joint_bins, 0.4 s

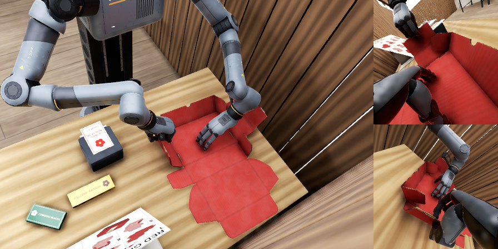R joints 24 50 -36 124 60 -67 -20, 491 -96 113, 13 -7 -99, 28 96 -3, 0, tips 17 30 109, 24 45 106, 6 45 64, -14 42 56. L joints 28 38 -33 93 78 -71 -56, 538 123 16, 2 -3 -100, -3 100 -4, 96, tips 17 13 121, 29 -106 123, 6 -108 125, -18 -107 121. Torso joints 657. Base. Camera 891 -429 1055, -36 40 -84, 57 81 14

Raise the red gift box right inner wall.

113 134 140 129 138 140 113 0 129 128 128 128 127 127 128 128 128 128 128 128 128 128 128 128 128 128 128 233 128 128 128 128 128 128 128 128 128 128 128 128 128 128 128 128
